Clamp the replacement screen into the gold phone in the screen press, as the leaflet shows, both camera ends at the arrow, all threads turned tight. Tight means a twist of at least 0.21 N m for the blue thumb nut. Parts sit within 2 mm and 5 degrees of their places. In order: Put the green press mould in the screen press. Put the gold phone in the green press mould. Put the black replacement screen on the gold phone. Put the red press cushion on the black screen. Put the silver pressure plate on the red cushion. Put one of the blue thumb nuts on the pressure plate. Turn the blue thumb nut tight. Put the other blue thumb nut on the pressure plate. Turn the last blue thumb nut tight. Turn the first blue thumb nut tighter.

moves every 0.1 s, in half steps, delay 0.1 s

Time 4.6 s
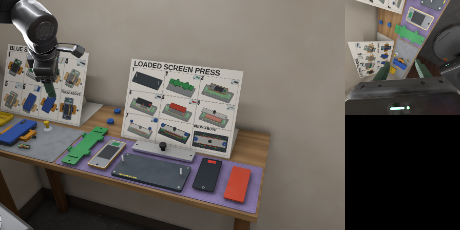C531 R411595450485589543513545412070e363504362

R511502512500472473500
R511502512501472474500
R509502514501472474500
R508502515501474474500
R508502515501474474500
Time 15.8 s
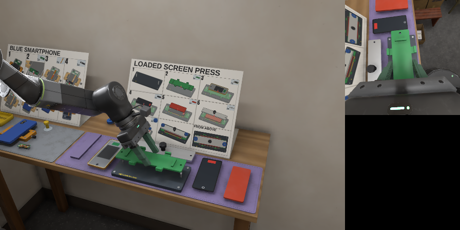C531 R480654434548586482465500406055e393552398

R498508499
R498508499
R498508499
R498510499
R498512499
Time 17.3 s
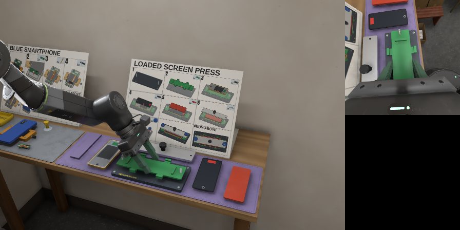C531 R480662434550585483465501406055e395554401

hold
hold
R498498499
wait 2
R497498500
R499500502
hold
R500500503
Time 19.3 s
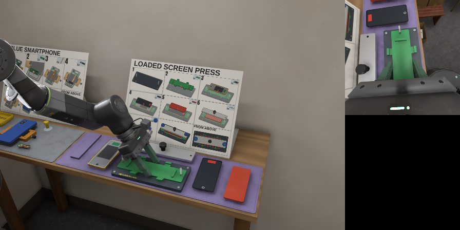C531 R480665435549585482465500406055e397555403

R498500499500500500513
hold
hold
hold
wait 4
R496470502500498500517
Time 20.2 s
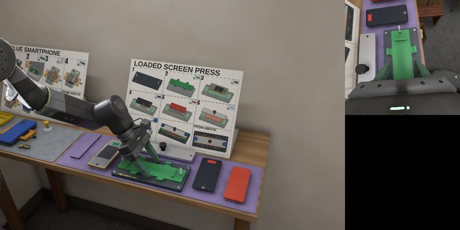C531 R480665435549585482465500406068e397555403

R492444503500492500500
R482442508501482498500
R474456514500470500500
R470470519500464500500
R467484519500464500500
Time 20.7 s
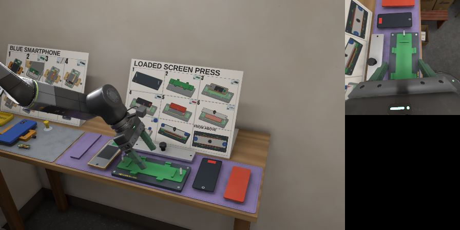C531 R475653437552585491482500402085e388550394

R467492519500464500500
R467496519500464500500
R467498519500464500500
R467500519500464500500
R467502519500466500500
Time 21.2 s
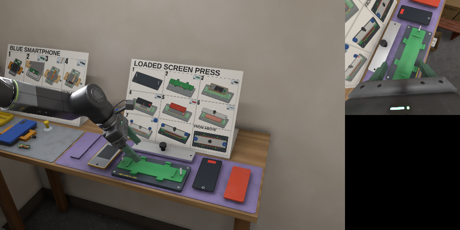C531 R466652443552585509516500401085e381548388

R466502518500466500500
R464500519502464501500
R464500519500464500500
R466502518500464500500
R466500518500464500500
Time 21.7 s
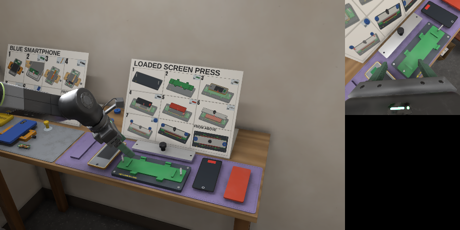C531 R457653448546585525548500412085e377547383

R464500519500464500500
R464502519500464500500
R466502518502464501500
R464500517500464503500
R464500517499464502500
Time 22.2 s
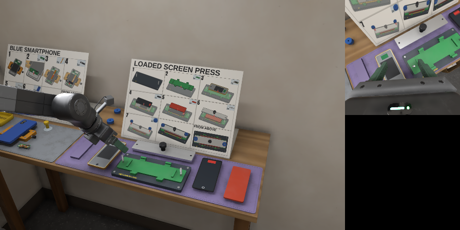C531 R448653453535585540575500434085e374546380

R466500518500466500500
R470502513500470500500
R474502512500476500500
R481500510500482500500
R486498507500486500500
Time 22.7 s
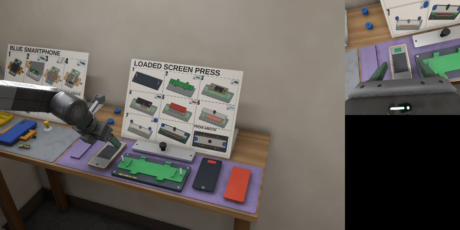C531 R439654457523585548590500457085e373546379

R493498502500492500500
R497500500500496500500
hold
hold
R498500499
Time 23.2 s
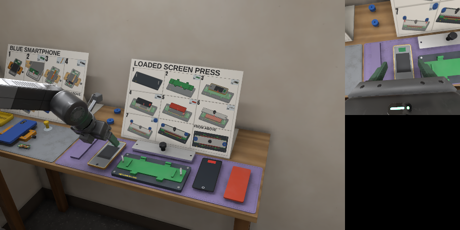C531 R438653457520585549593500462085e373546379

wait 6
R502516504
R502534507
R503542508
R502540507
R502534504
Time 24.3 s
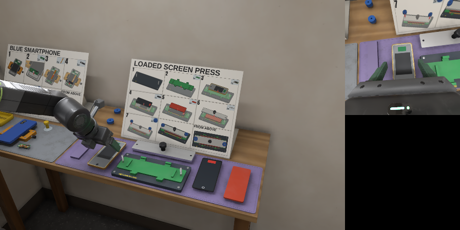C531 R439662459520585549593500462085e378547385

R500526500500500500460
R500514497500500500460
R501504498500500500460
R500500500500500500460
R500500500500500500490
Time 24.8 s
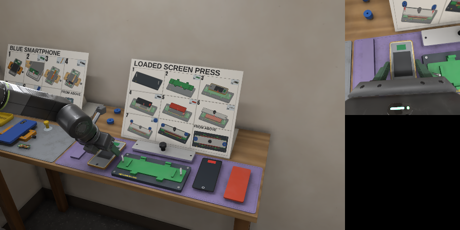C531 R439665459520585549593500462071e380548388

R500500500500500500490
R500500500500500500490
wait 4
R501470498500502500500
R505442497500504500500
R516436490500516500500
R529450485500530500500
R533470481500536500500
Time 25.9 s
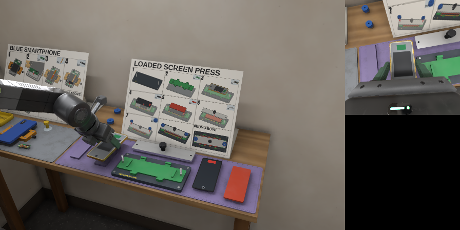C531 R442654457525585546587500451071e375546381

R534484479500536500500
R536494481498538499500
R536498481500538497500
R534500479501536498500
R535500478500536500500
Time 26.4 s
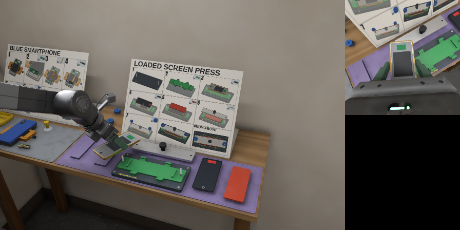C531 R452652452540585534565500424071e376546382

R535500478500538500500
R533498478501538498500
R533498478501538498500
R533498478500538500500
R533500478500536500500
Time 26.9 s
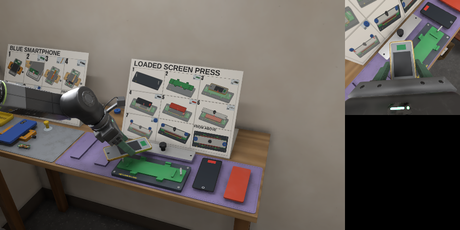C531 R462652446549585518534500406071e380547386

R533498478500536500500
R531498477500538500500
R531500477498538499500
R531498477498536499500
R531498477500536500500
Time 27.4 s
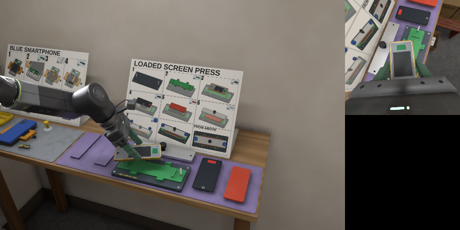C531 R471652440552585499499500400071e385549392

R530500478501536498500
R528504480501534498500
R524512481500530500500
R519520485498526499500
R511528491498516499500
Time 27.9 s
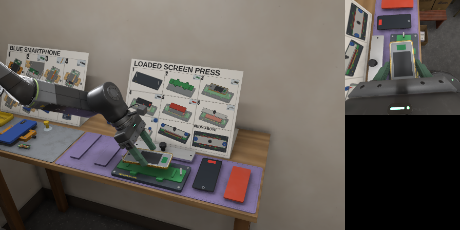C531 R479655435550585483469500405071e392552398

R504530495500506500500
R500520497500502500500
R500508497
hold
hold
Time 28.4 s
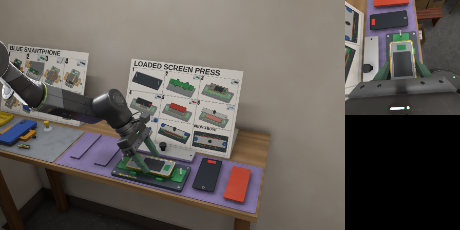C531 R479660435550585482466500406071e395554401

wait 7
R497500500
R497502500
R497504500
R498506499
R498506499
